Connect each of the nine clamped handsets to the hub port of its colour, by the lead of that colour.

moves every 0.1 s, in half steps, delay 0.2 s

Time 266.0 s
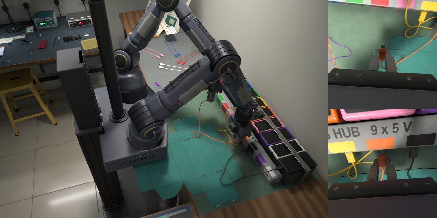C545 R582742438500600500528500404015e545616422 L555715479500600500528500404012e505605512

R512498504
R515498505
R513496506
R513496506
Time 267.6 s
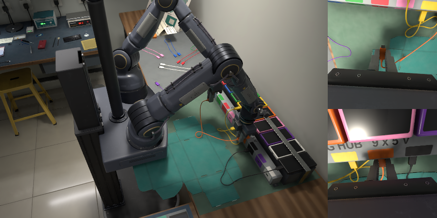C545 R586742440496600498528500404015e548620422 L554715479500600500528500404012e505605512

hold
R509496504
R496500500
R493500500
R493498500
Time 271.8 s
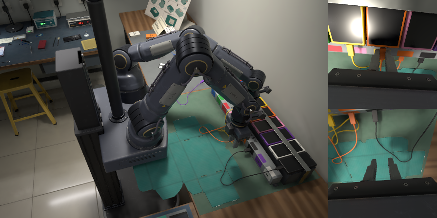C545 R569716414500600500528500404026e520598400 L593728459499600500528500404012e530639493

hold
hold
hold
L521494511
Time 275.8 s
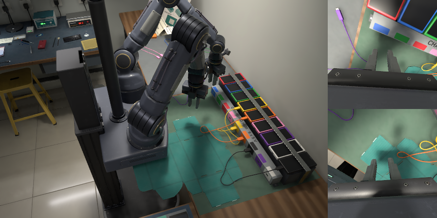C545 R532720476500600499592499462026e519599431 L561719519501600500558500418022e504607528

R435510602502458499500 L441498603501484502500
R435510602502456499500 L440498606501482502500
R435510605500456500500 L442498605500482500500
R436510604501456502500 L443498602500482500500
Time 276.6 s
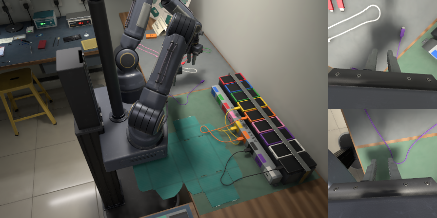C545 R504725523500600500596500529026e513616467 L535719566500600500576500435022e484603547

R440520594500468500500 L485498525
R445526587503478501500
R456530566
R472528543
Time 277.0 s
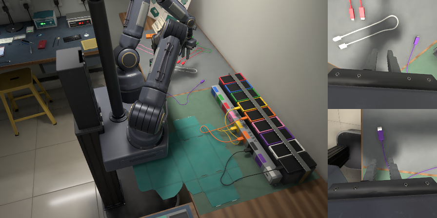C545 R493729542500600499586500551026e508627479 L530719575500600500577500436022e482604550

R488518519502500499500
hold
R500500500
hold
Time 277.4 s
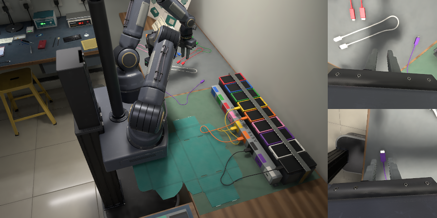C545 R487735553500600500583500555026e502637486 L530719575500600500577500436022e482604549

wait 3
R500498496
R500496496 L500498496
hold
hold
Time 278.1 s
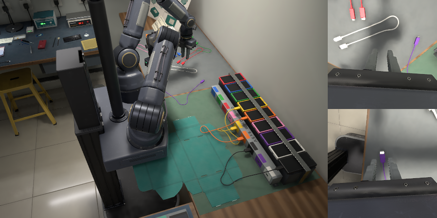C545 R487735553500600500583500555026e502637486 L530719575500600500577500436022e482604549

hold
R503518486500502500500
R510536478
R511550479500502500500
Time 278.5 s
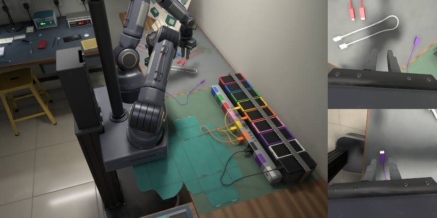C545 R487735552500600500583500555026e502637486 L530719575500600500577500436022e482604549

R506552487500502500500
R500544493500502500500
R500532496
R499514498
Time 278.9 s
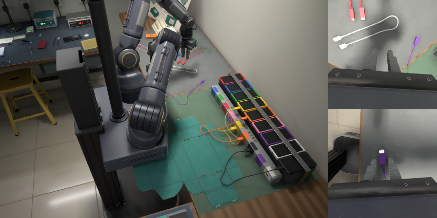C545 R489745549500600500584500554026e504640487 L530719575500600500577500436022e482604549

hold
R499498498
R499498498500500500474
hold
hold
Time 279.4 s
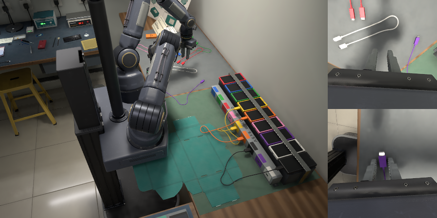C545 R489748549500600500584500554026e504642488 L530719575500600500577500436022e482604549

hold
hold
hold
R506476494
R515454486500496500500
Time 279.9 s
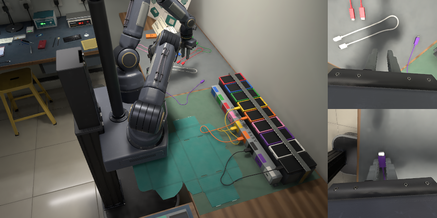C545 R489748549500600499584500554015e504642488 L530719575500600500577500436022e482604549

R543450467500480500500
R570462446500462500500 L504498495
R591470434500452500500 L525502483
R596476430500448500500 L550510470
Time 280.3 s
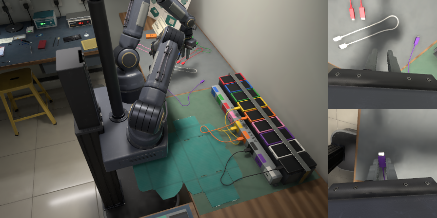C545 R495741545500600500579500561015e507636485 L530719575500600500577500436022e482604549

R596478430500446500500 L577520454
R596480430500446500500 L596530442
R597480428500446500500 L601542439e583546490
R597482428500446500500 L591550445
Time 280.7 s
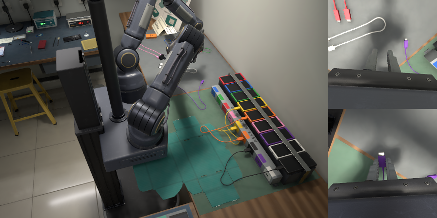C545 R518735529500600500546500589015e528628468 L546723567500600500577500436022e494609547

R596484430499446498500 L558550465
R594488432499446498500 L529544482
R589494435500454500500 L509526492
R578504444500464500500 L502508496
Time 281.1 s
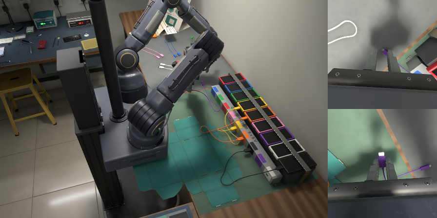C545 R536732516500600500513500599015e539626455 L559732559499600500577501436022e505616546

R554518458499478498500
R531524474
R512518488
R502506496
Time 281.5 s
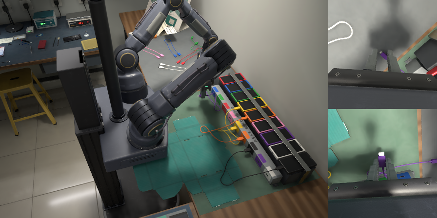C545 R550734505500600500491500600015e547628443 L560735558500600500577500436022e508619546

hold
hold
R495494491 L496496493500488500500
R491488485 L491492489500474500500
R486480476 L488484484502458499500
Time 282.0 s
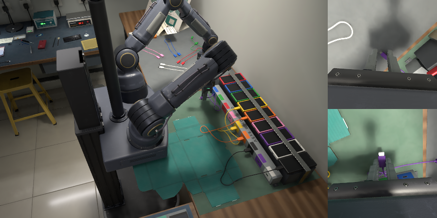C545 R551736505500600500491500600015e548629442 L560735558500600500577500436022e508618545

R485476472 L487480482502448499500
R487492475 L488482479500442500500
R490510483 L489486481500440500500
R495520491 L489500486500442500500
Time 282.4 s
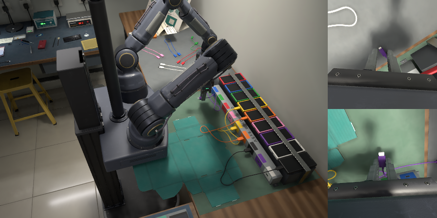C545 R549733501501600500491500600015e547625439 L558732556500600500591500459022e507615541

R498516497 L492512491500446500500
R499508498 L495518496500462500500
L498516497500476500500
L496510498
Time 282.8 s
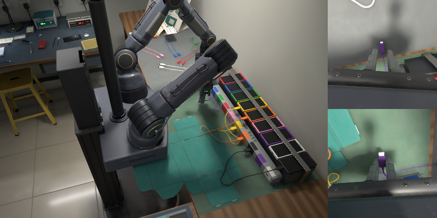C545 R548736499500600500491500600015e548626439 L556733553500600500600500504022e509614536

hold
hold
hold
L500516488500498500500
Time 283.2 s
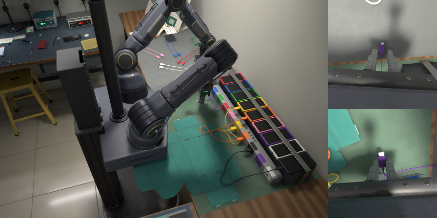C545 R548736499500600500491500600015e548626439 L556735553500600500599500511022e510615535

L502536480500494500500
R499500498 L501550478500494500500
L500552488502496499500
L499542494
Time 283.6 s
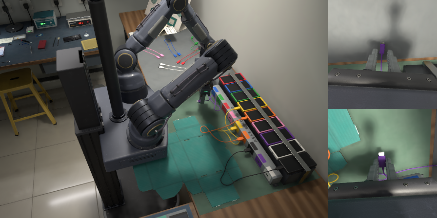C545 R548736499500600500491500600015e548626439 L556740550500600500599500514022e512617535

L499530498500498500500
L499514498
L497504499
hold
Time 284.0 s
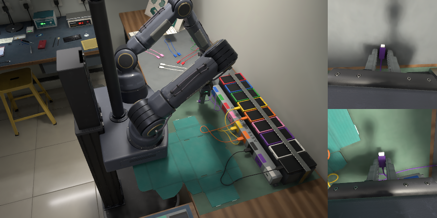C545 R548736499500600500491500600015e548626439 L556748549500600500599500515022e518623535

L497498499500500500478
hold
hold
L499498498
hold
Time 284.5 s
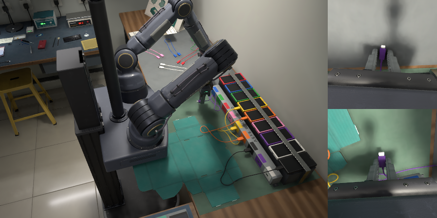C545 R548736499500600500491500600015e548626439 L556748550500600500599500515016e517623535

hold
R504492488500512500500
R510484478500528500500
R517476466501546502500
